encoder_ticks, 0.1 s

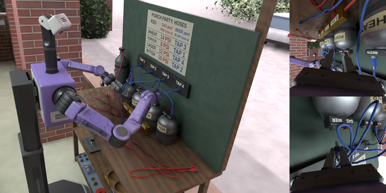R joints 52 47 130 98 58 31 173, 678 -125 285, 75 62 -25, -64 77 0, 17. L joints 50 75 118 110 116 32 107, 554 201 206, 51 -75 -42, 86 48 18, 31. Torso joints 759. Base. Camera -166 -1292 984, 48 75 -45, 86 -50 8
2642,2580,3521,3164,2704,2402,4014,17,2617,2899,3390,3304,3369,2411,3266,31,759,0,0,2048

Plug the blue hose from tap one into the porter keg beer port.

2642,2578,3520,3163,2701,2401,4014,0,2718,2828,3274,3359,3091,2527,3382,31,759,0,0,2048
